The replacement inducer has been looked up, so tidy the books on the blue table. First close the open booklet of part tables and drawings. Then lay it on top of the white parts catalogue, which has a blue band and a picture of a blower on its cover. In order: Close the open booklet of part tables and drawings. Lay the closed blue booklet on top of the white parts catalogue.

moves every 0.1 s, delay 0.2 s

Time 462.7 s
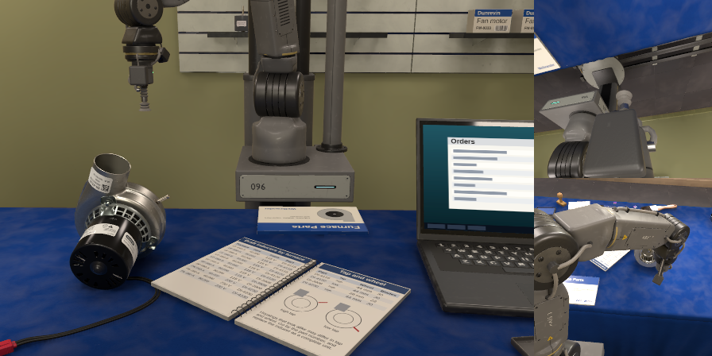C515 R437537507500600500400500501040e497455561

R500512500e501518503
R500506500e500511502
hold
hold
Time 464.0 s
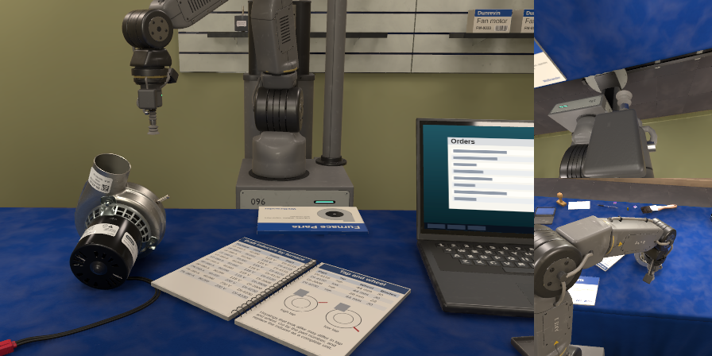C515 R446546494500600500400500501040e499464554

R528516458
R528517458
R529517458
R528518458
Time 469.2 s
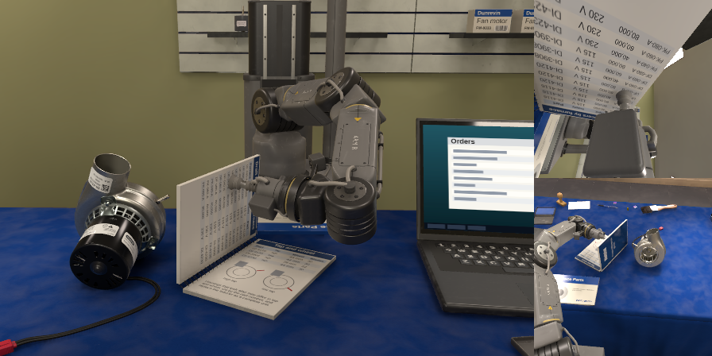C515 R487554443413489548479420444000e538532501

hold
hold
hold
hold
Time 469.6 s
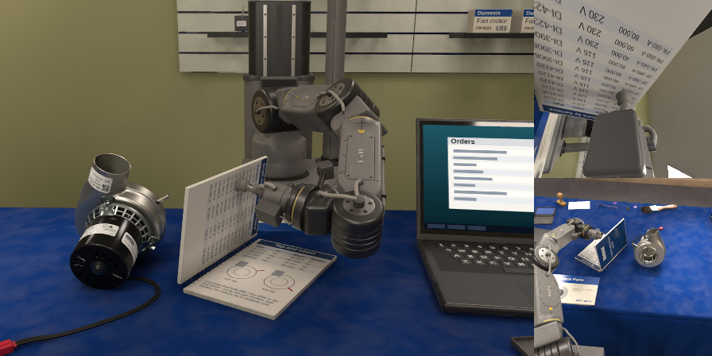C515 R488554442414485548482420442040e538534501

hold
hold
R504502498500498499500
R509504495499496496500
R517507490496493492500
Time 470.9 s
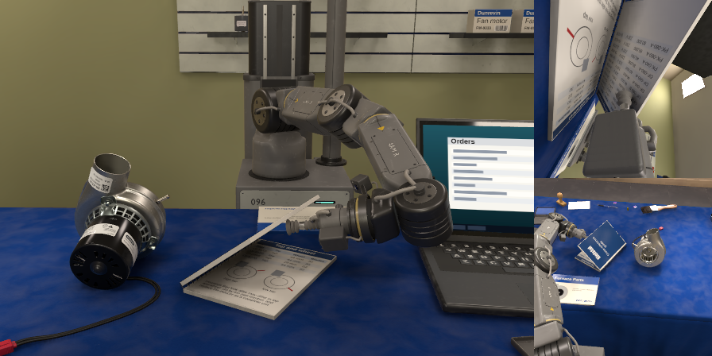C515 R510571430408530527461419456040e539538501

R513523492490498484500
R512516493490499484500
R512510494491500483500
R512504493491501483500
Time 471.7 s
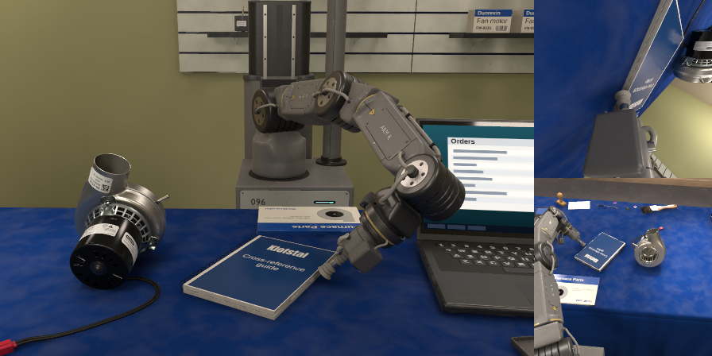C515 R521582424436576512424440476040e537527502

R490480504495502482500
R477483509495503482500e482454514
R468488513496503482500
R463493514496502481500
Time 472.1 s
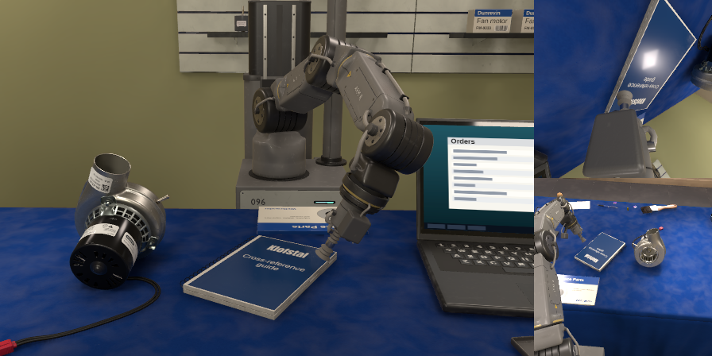C515 R517575425460591507409461484040e530507506

R462498514496501481500
R465502514497501482500
R470504512498501484500
R478504508498500488500
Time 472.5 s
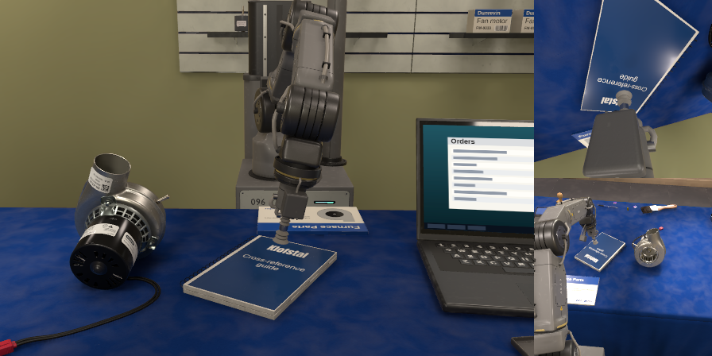C515 R501574432487599502402487487040e516493512

R487503505498500493500
R494501502499500497500
hold
hold
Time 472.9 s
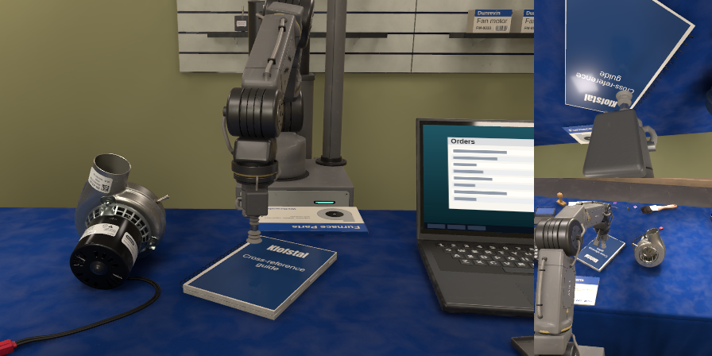C515 R494575434499600499401499488040e508491513

hold
R500506500500500500460
R500513500
R500518499
R500519499
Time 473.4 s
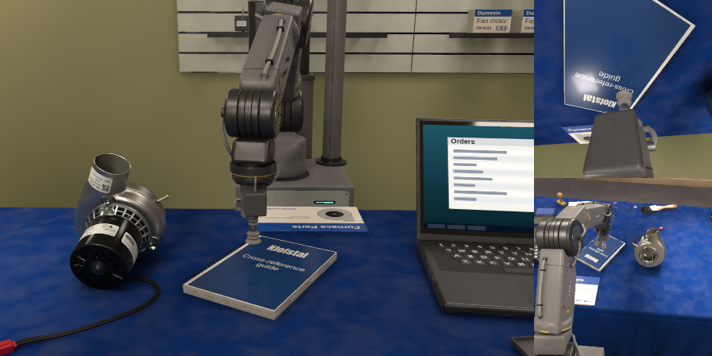C515 R494577434500600500401500488040e508492512

R500517500
R501512500
R501505500
R501504500501500500500
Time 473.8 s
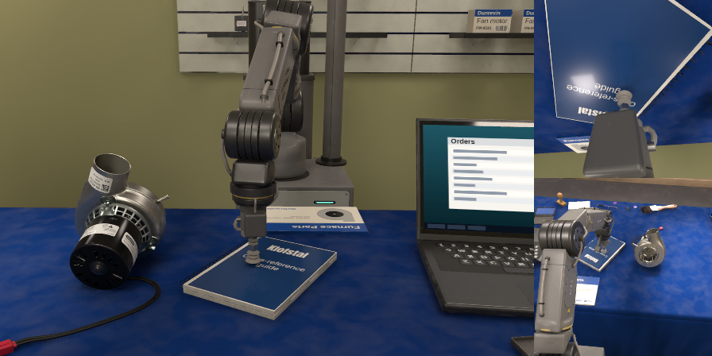C515 R494584434500600500401500488000e508494510

R501501500502500501500
R501496499502500504500
R501488499505500509500
R502481499507500513500
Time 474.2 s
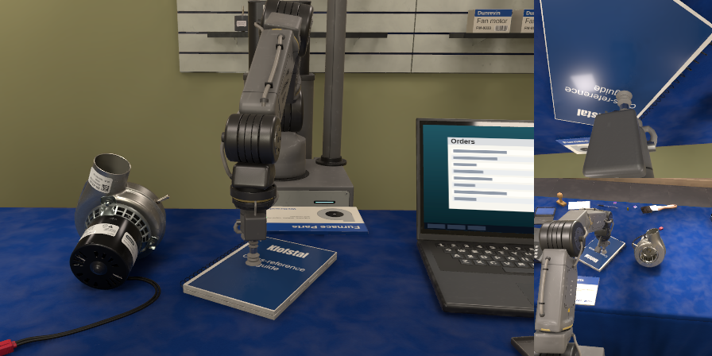C515 R494584434497600501401498488000e509495510

R503480498508500514500
R503482498508500513500
R503488499506500510500
R502492499503500507500
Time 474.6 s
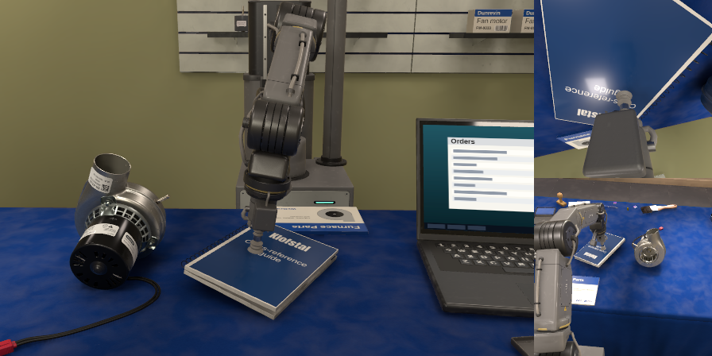C515 R495577433480597511403481487000e516498508

R501496499
hold
R500499500500500500500
hold
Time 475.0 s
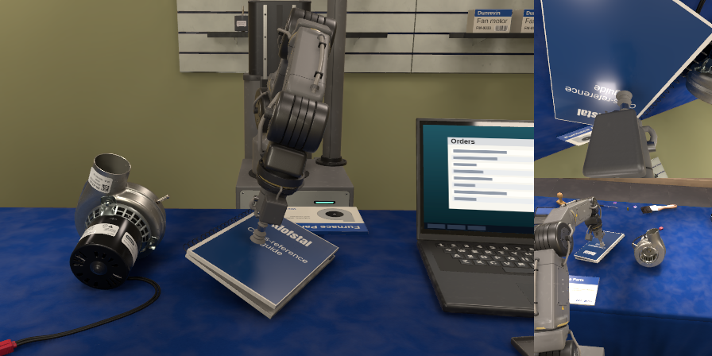C515 R496574433472595516405474486000e518500508

R500500501
R502500505500502500500
R504499511500505500500
R508499519500510500500
R511499527500513500500
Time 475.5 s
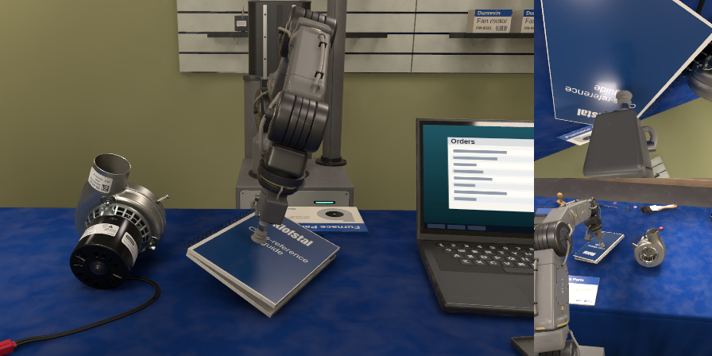C515 R496574435472595517404474489000e519498509

R514499532501515500500
R515499534501517500500
R515499535500518500500
R515499535500518500500
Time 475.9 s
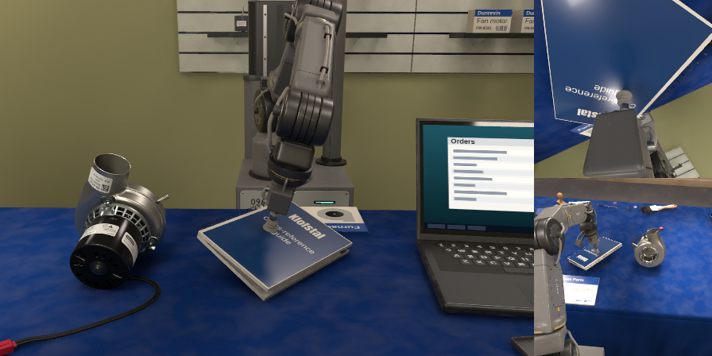C515 R502574449476594523404473512000e522490516

R515499534501517500500
R515499534501517500500e508485519
R515499534500517499500
R515500533499517499500
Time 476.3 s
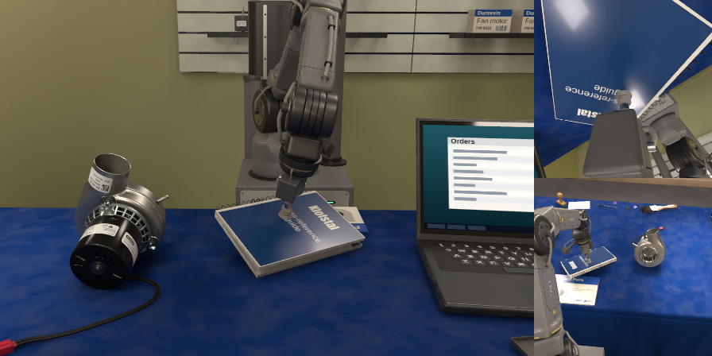C515 R509574464483594528411473537000e526482525

R514502533498517499500
R514504532496516498500
R513506530492515498500
R511507528490513498500
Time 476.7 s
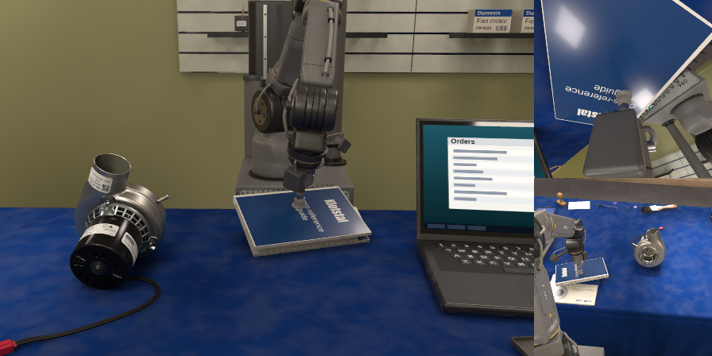C515 R515575479493596527423477560000e525475535

R509507524491511498500
R508507519491509499500
R507506515492507500500
R506504512494506500500
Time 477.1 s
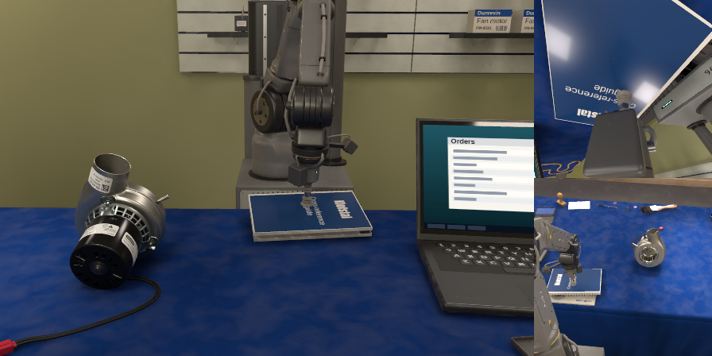C515 R519578490499599514435489576000e523469546

R504504509494504500500
R503505507494503500500
R502505504495501500500
R500505500496500500530
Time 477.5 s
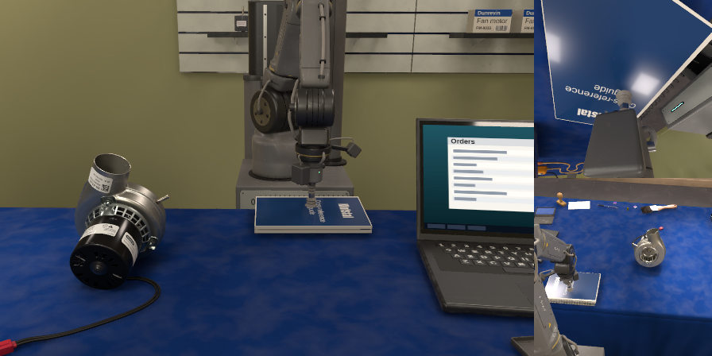C515 R521581494500600504441497581000e521466551

R500504500
hold
R500502500500500500500
hold
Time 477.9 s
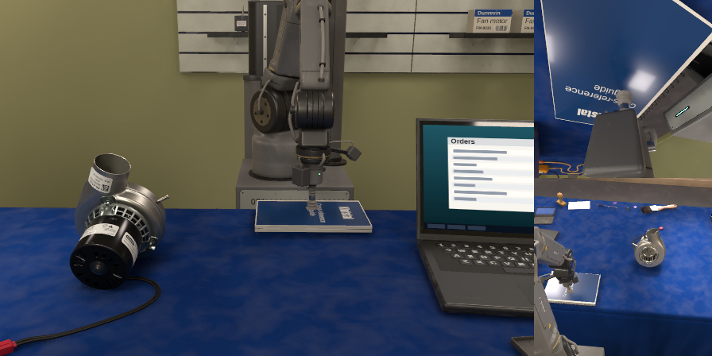C515 R521582495500600500441500581040e521466551

hold
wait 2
R500496500
R500490500
R500480500
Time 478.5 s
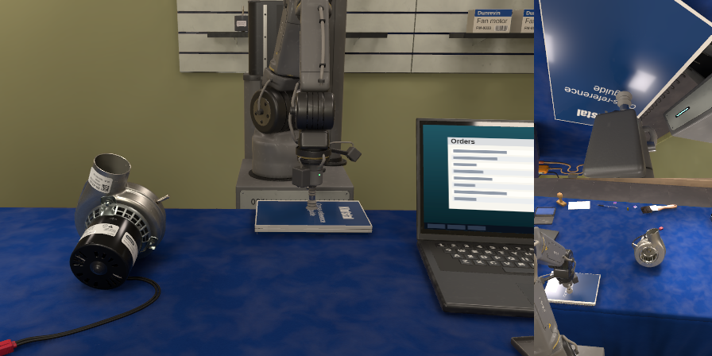C515 R521582495500600500441500581040e521466552

R500471500
R500466500
R500467500
R499475500
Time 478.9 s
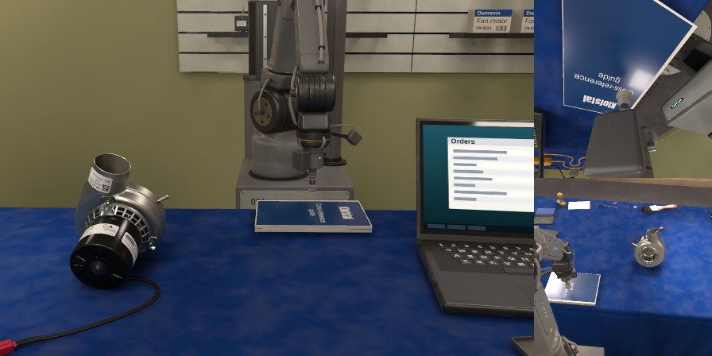C515 R522570495500600500441500581040e515463560

R500485500
R500494500
hold
hold
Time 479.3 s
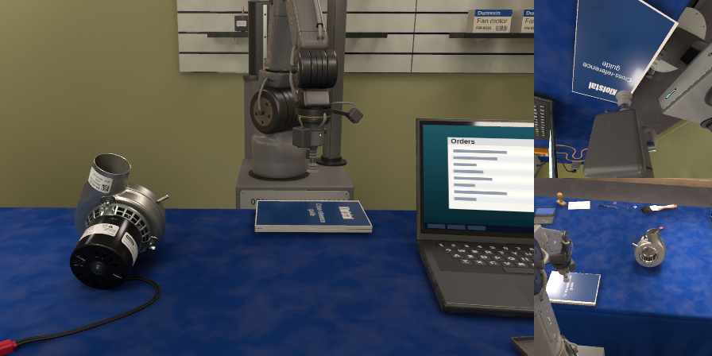C515 R521562495500600500441500581040e511462565

hold
hold
hold
hold
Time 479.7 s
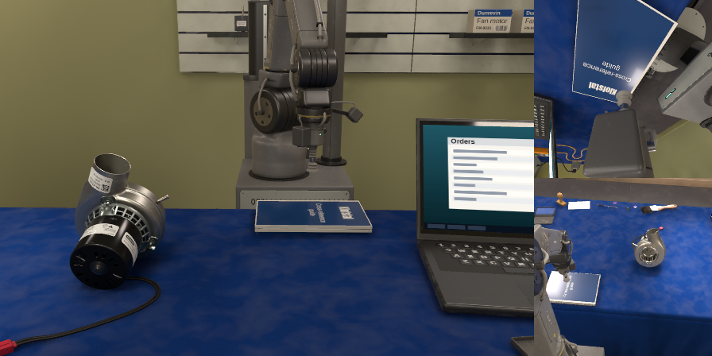C515 R521562495500600500441500581040e511462565

hold
hold
hold
hold
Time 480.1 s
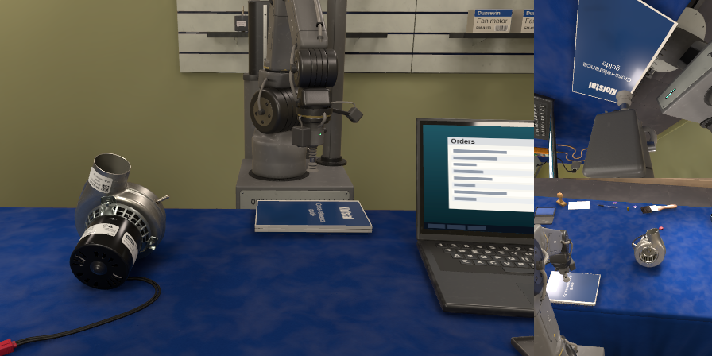C515 R521562495500600500441500581040e511462565

done
